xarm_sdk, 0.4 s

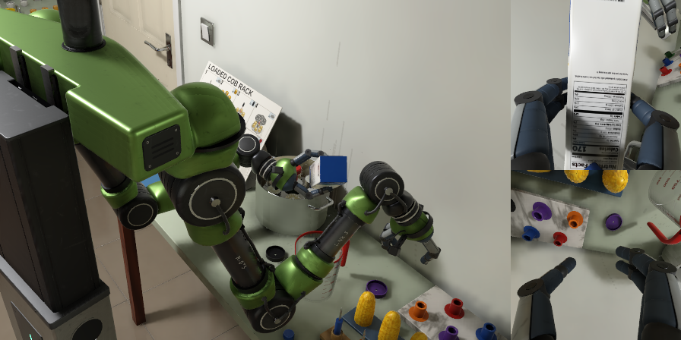R 524 -421 1065, 34 6 -94, -17 98 0, 58, tips 0 -38 146, 12 36 147, -12 37 146. L 603 -122 1094, 46 -85 26, -43 -47 -77, 62, tips 0 43 145, 12 -36 146, -12 -36 146. Base. Camera -380 -765 1902, 61 55 -57, 69 -72 3
right.set_servo_cartesian([523.6, -420.7, 1065.1, -179.9, 20.1, -170.0])
right.set_gripper_position(388)
right.move_thumb(0.0, -38.1, 145.8)
right.move_index(11.5, 36.4, 146.7)
right.move_middle(-11.5, 36.6, 146.5)
left.set_servo_cartesian([603.3, -122.0, 1094.2, -71.5, -35.8, -162.5])
left.set_gripper_position(415)
left.move_thumb(0.0, 42.6, 144.6)
left.move_index(11.5, -36.4, 146.3)
left.move_middle(-11.5, -35.8, 146.3)
base.move(0.0, 0.0, 0.0)

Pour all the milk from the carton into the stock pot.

right.set_servo_cartesian([523.7, -420.9, 1065.0, -179.9, 20.1, -170.0])
right.set_gripper_position(392)
right.move_thumb(0.0, -38.0, 145.9)
right.move_index(11.5, 36.8, 146.7)
right.move_middle(-11.5, 37.5, 146.7)
left.set_servo_cartesian([585.1, -139.7, 1071.7, -83.8, -12.1, -157.5])
left.set_gripper_position(316)
left.move_thumb(0.0, 27.3, 142.9)
left.move_index(11.5, -26.0, 144.8)
left.move_middle(-11.5, -24.6, 144.5)
